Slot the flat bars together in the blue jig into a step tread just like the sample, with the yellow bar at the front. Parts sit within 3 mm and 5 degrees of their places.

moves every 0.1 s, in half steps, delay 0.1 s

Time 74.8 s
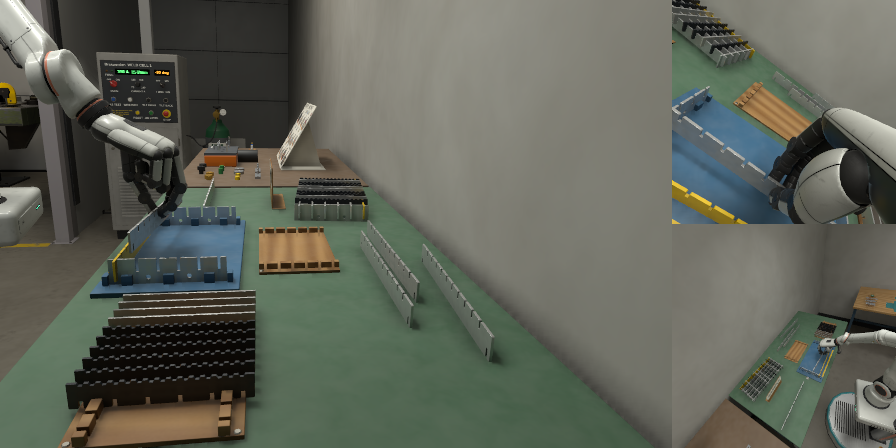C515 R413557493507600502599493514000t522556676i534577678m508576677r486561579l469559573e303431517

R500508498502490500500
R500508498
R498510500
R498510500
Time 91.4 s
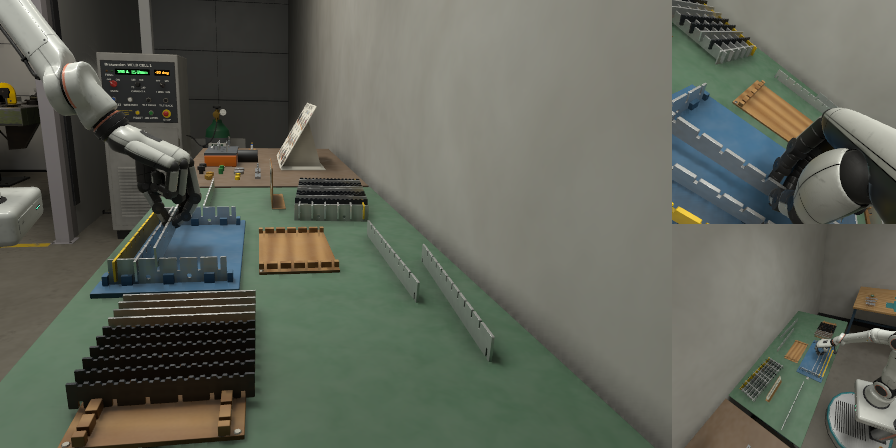C515 R419562494506600502599493515000t521555676i534575678m508576677r486561580l469559572e311433514

R504502501
R498500500
hold
Rt501514495m500492495
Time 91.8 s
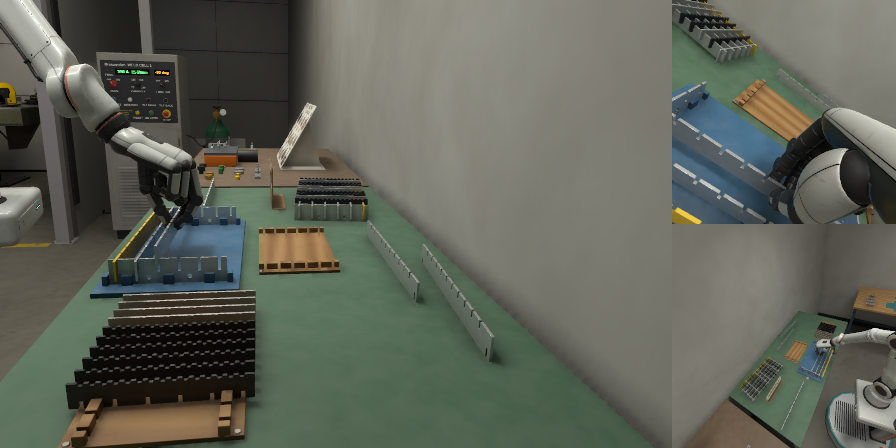C515 R420563494506600502599494515000t521555676i534576678m508576677r486561580l469559572e312433514

R498498500
hold
hold
R498502500502500500500
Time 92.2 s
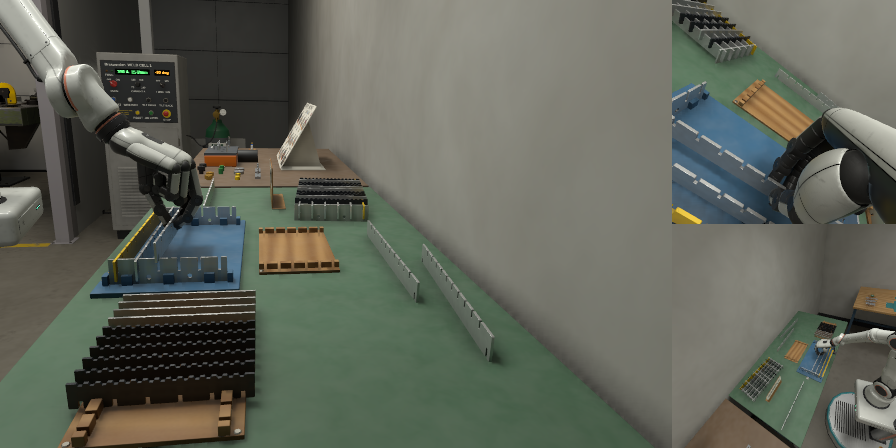C515 R420563494506600502599493515000t521555676i534575678m509576676r486561580l469559572e312433514

R498506500
R498510500502500500500
R498510500
R498510500
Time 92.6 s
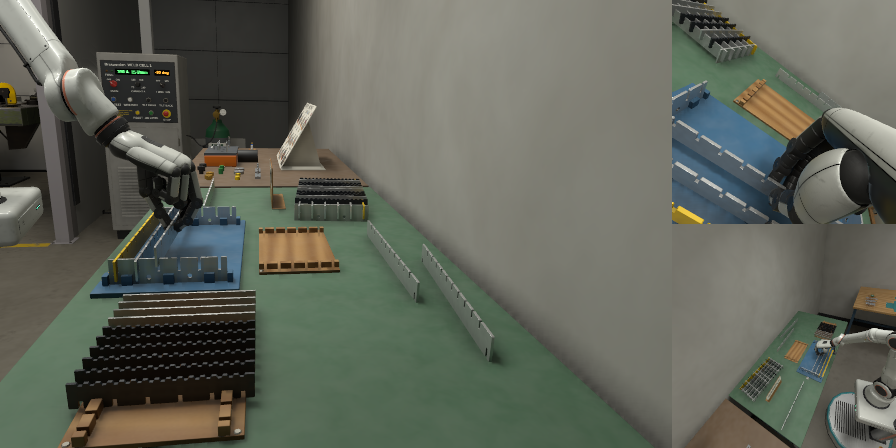C515 R420565494507600503599493515000t521555676i534575678m509576676r486561580l469559572e313433513

R498508500
R498504502
R497502505
R497502507
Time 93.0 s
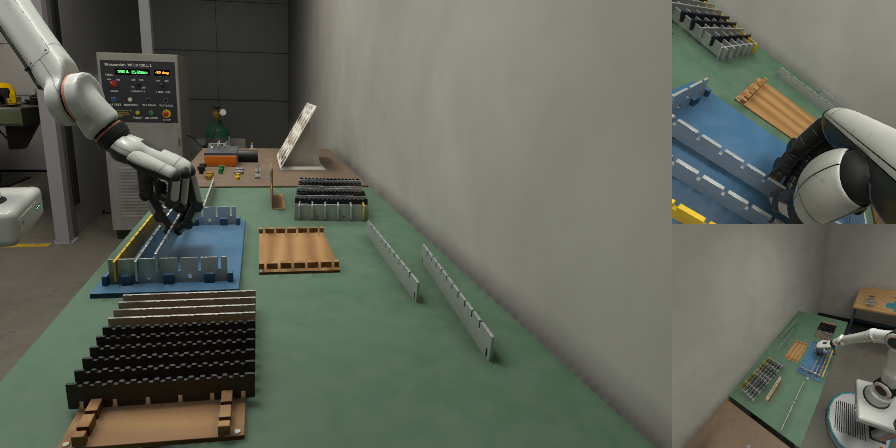C515 R420566495507600503599493515000t521555676i534575678m509576676r486561580l469559572e315434512

R497504507
R499506504
R498504500
R499500496
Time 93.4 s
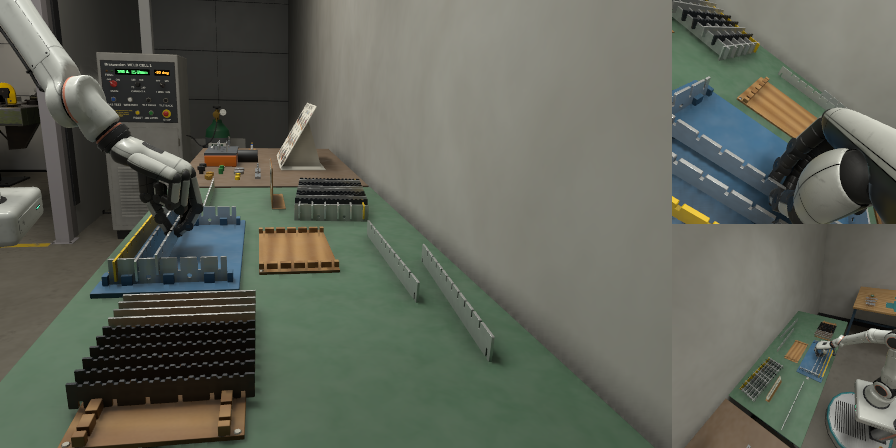C515 R420568495507600503599493515000t521555676i534575678m509576676r486561580l469559572e315434512

R499502496
R500506498
R498508500
R498508500
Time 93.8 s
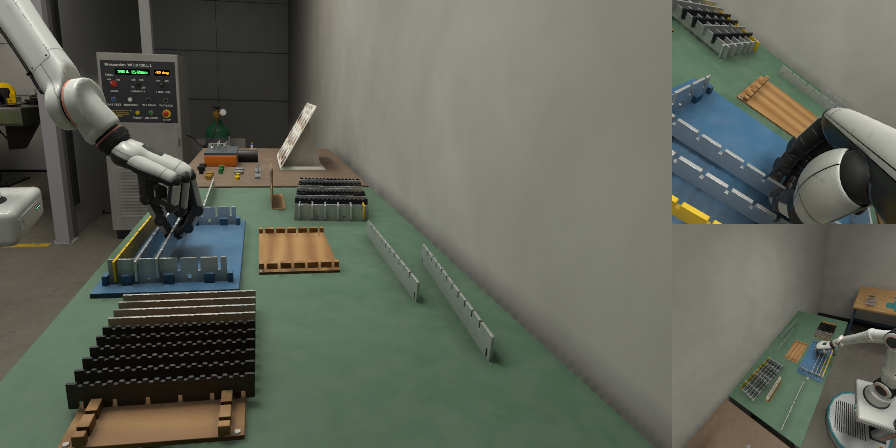C515 R420569495507600503599493515000t521555676i534575678m509576676r486561580l469559572e316434512

R498506500
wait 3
Rt500508498i499496499m500496498
R500502500t500501500i500499500m500499500
Rt500499500i500501500m500501500
Rt500499500i500502500m500502500
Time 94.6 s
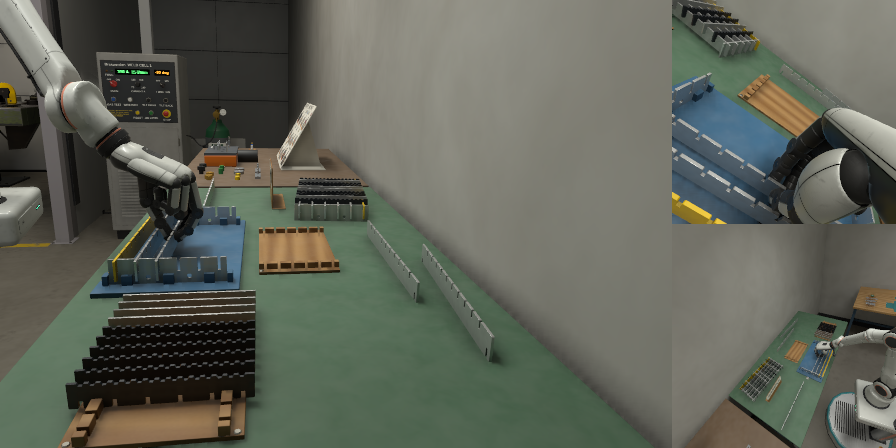C515 R420570495507600503599493515000t521555676i534576678m509576676r486561580l469559572e317434511

Rt500498500i500502500m500502500
R498500502t500498500i500503500m500503500
Rt500497500
hold
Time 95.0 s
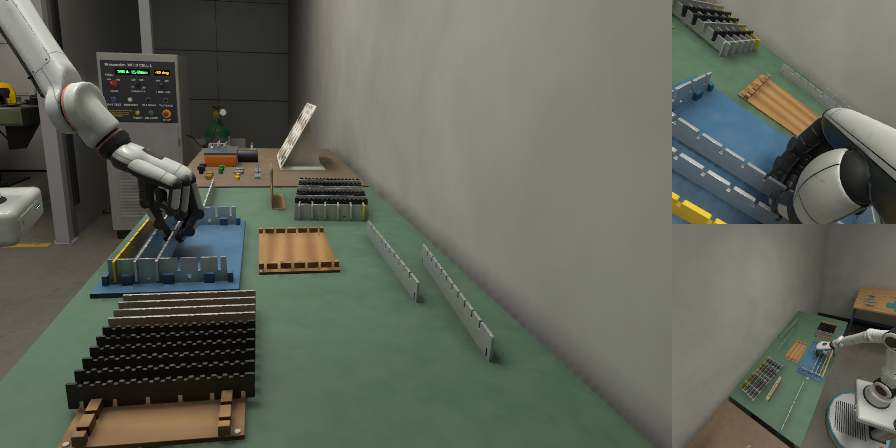C515 R420570495507600503599493515004t521553676i534578678m509579676r486561580l469559572e317435511

R498498500t501496500
R498488500
R498474500
R500456502t500497501r501500500l499500500
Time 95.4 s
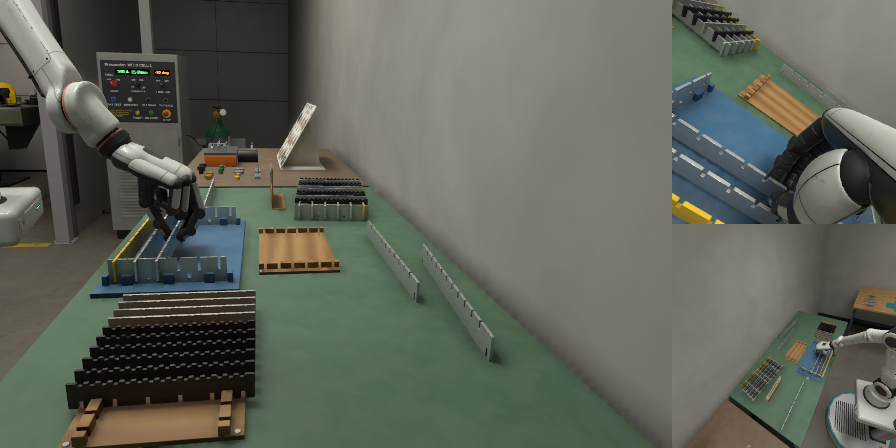C515 R420570495506600503599493515007t521552675i534580678m509580676r486561580l469559572e317434512

R505444507t500500501i500503500m500501501r501499502l499499502
R527448524m500502501r501497508l501497508
R548460542m500502501r499498506l501498505
R565476559m500502501r500496506l502497505
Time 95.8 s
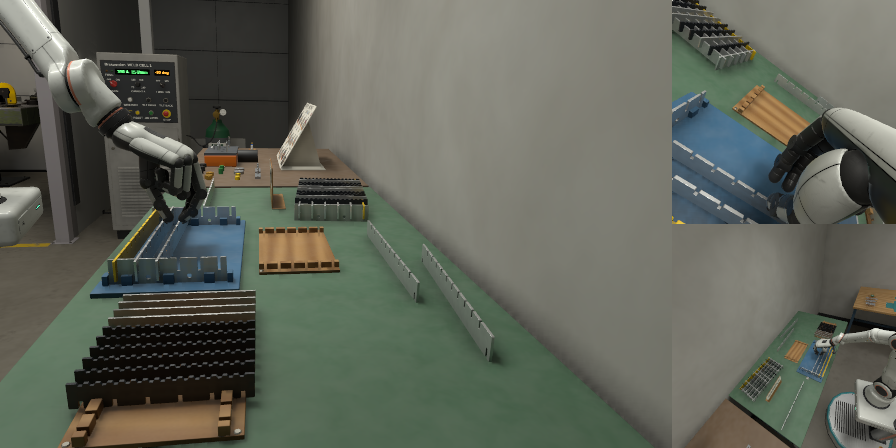C515 R422559497507600503599493515011t521550676i534582678m509581677r487560583l468557575e311433515

R577482570r499497505l502498504
R580486575
R581486577r500500503
R577488580r500501502l500501502
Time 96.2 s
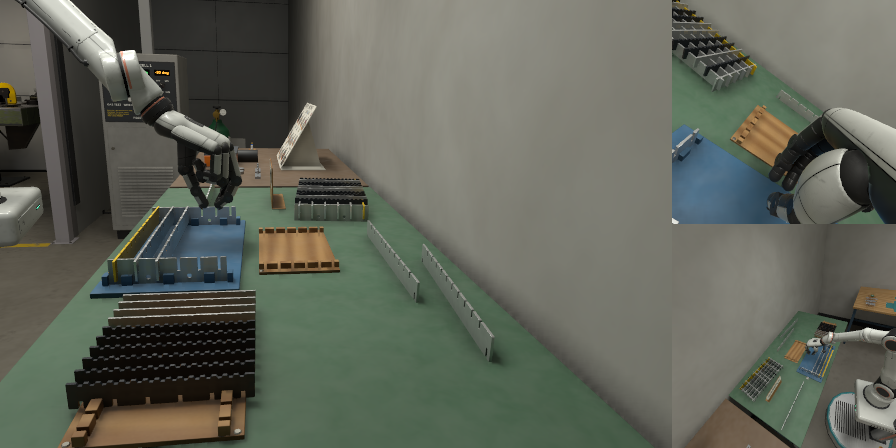C515 R438556511506600503599494515012t521550677i534583678m509583678r486556590l470554582e319435516

R573486580r500501502
R570486585502498498500r500501502l500501502
R568486587
R563488592500500498500
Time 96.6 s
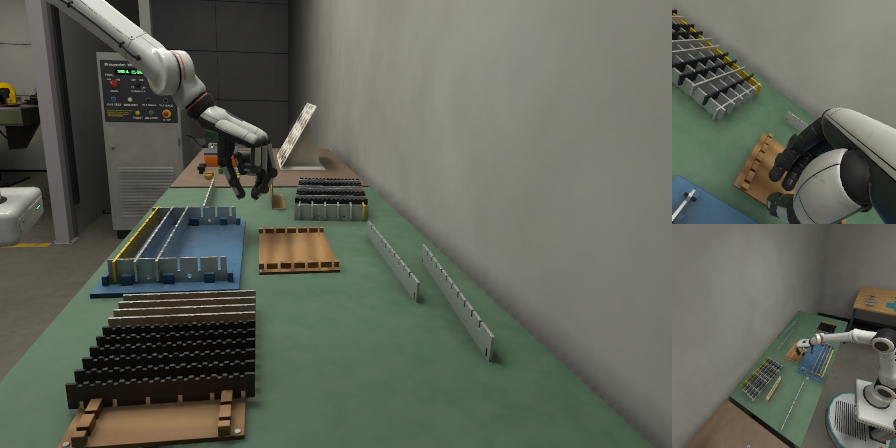C515 R454554528505600503599494516012t521550677i534583678m509583678r486557593l470555584e330439520

R554488596
R541486602
R527486607
R505488607
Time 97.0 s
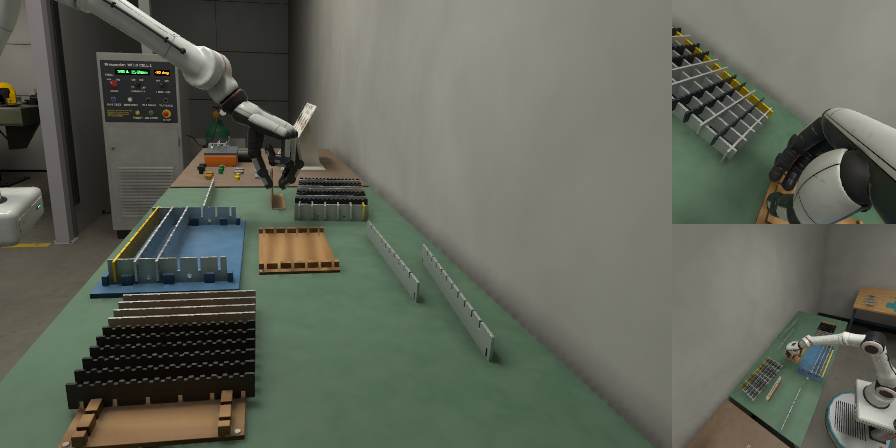C515 R467551548505600502599495516012t521550677i534583678m509583678r486557593l470555584e339443527

R486488606
R465490600500498500500
R448490597
R434492585
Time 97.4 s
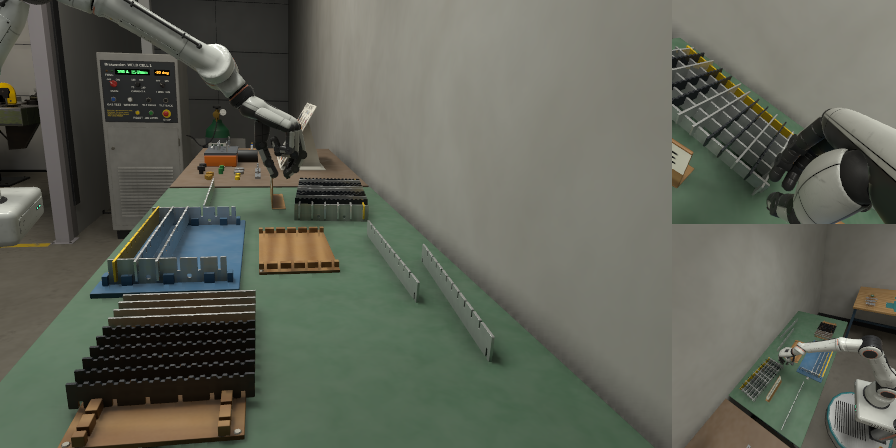C515 R465549571505600502599495516012t521550677i534583678m509583678r486557593l470555584e339444534

R425494580
R419504571
R415510568
R412516562
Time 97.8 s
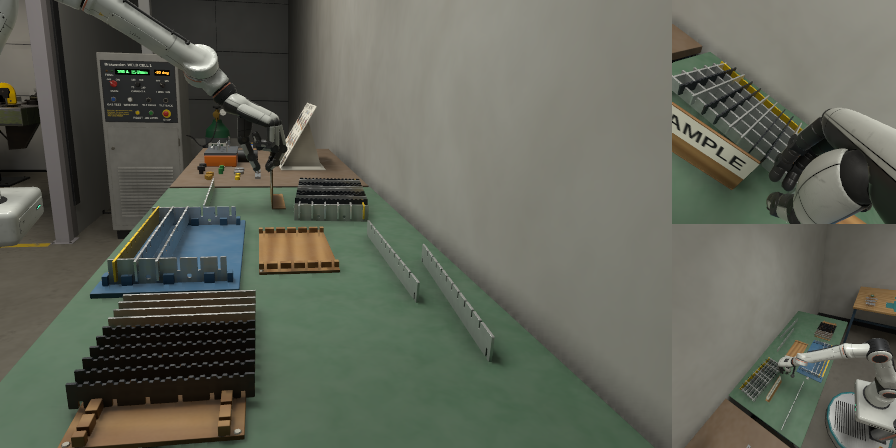C515 R450549589506600502598494516012t521550677i534583678m509583678r486557593l470555584e330440539

R411522558
R407528557
R410528553
R409530551
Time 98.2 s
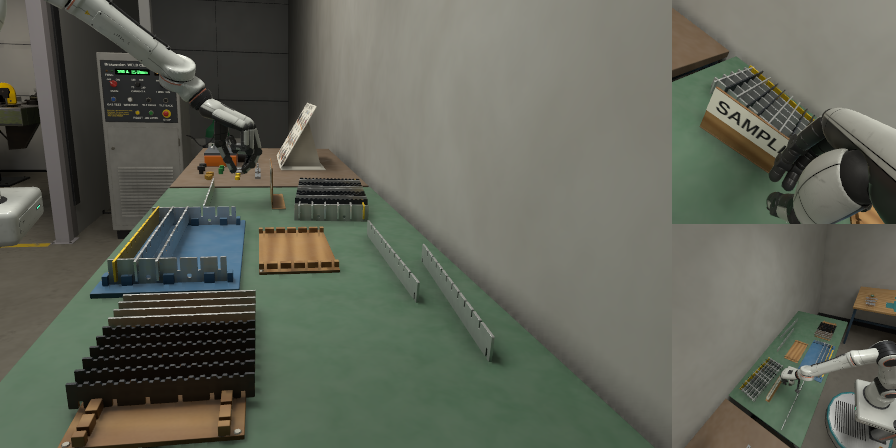C515 R431553603506600502598494517012t521550677i534583678m509583678r486557593l470555584e322438541

R413530548498498502500
R426530540
R442528529
R462524517
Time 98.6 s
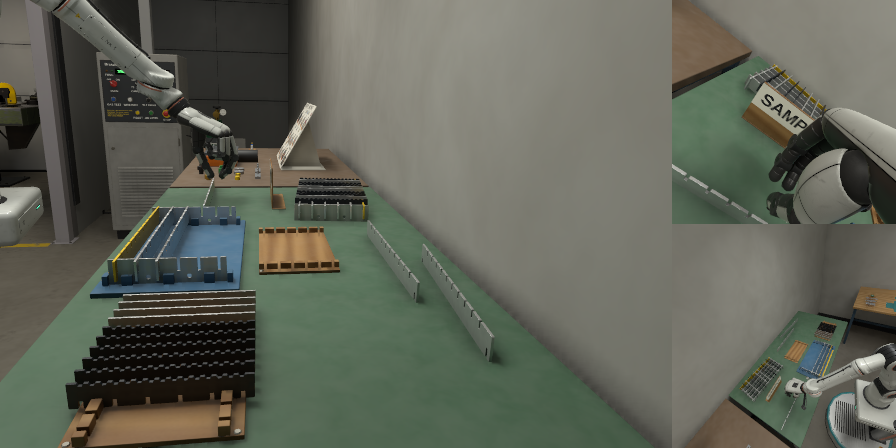C515 R413560613506600501598494517012t521550677i534583678m509583678r486557593l470555584e317437544

R481518507
R494510501
hold
R498498498502500502500
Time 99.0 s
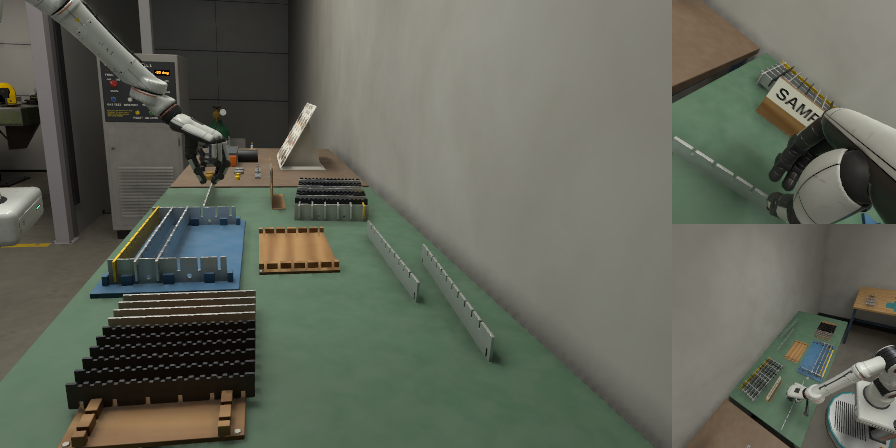C515 R408564616506600501598494517012t521550677i534583678m509583678r486557593l470555584e316437546

hold
hold
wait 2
R501496496
hold
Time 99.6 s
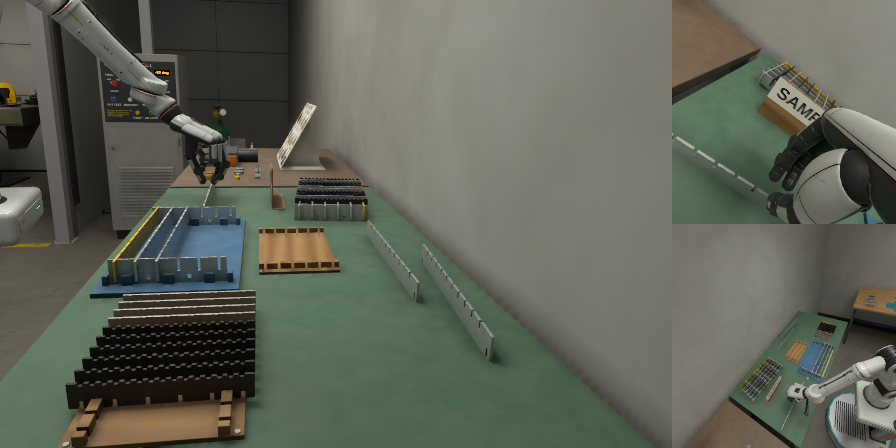C515 R407564616505600501598495517012t521550677i534583678m509583678r486557593l470555584e316437546

R499498496
hold
R499498496
hold
R499506496
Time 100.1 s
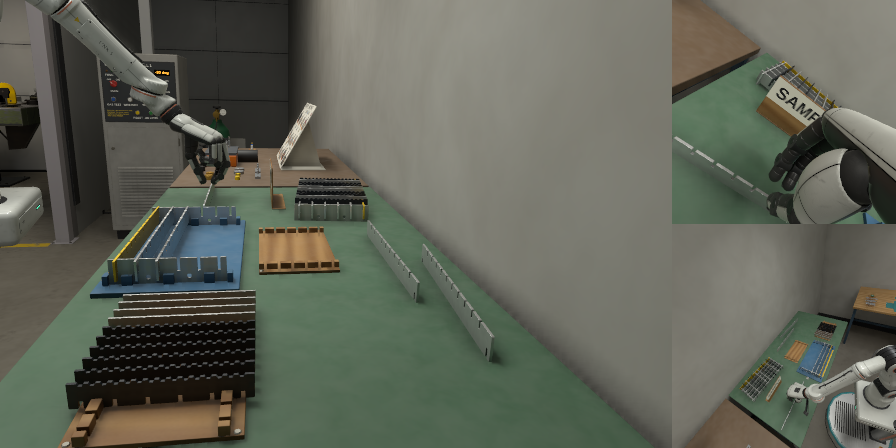C515 R408564616505600501598495517012t521550677i534583678m509583678r486557593l470555584e316437546

R499522496
R499532494498500500500
R499528496
R500522498
